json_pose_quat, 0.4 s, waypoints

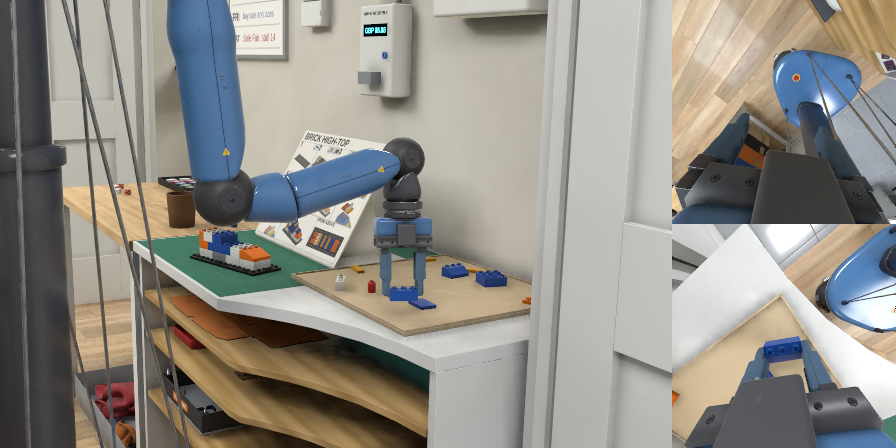R 317 -456 61, -10 -7 -99, -51 86 0, 47. L 134 225 100, -9 -1 -100, 0 -100 1, 94. Base. Camera -1000 -957 451, 88 42 -19, 43 -90 1
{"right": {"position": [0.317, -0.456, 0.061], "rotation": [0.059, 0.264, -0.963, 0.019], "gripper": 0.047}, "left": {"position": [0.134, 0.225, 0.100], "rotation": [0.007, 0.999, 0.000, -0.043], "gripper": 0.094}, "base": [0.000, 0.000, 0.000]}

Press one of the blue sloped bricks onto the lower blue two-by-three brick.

{"right": {"position": [0.317, -0.456, 0.070], "rotation": [0.060, 0.264, -0.962, 0.018], "gripper": 0.037}}
